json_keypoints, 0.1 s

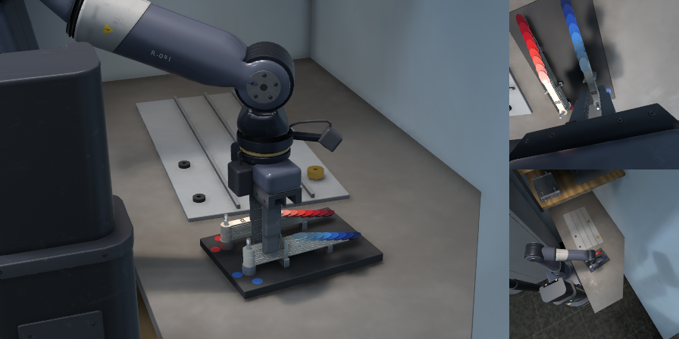R -44 -277 841, 0 0 -100, -99 -14 0, 21. Base. Camera -954 25 1402, 86 -27 -43, -31 -95 -1
{"arm": {"points": [-43.8, -277.5, 960.8, -23.4, -274.3, 840.9, -64.0, -279.8, 840.8]}, "base": [0.0, 0.0, 0.000]}

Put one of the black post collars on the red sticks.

{"arm": {"points": [-41.8, -277.2, 977.6, -21.4, -274.1, 857.6, -61.9, -279.6, 857.6]}, "base": [0.1, 0.0, 0.000]}
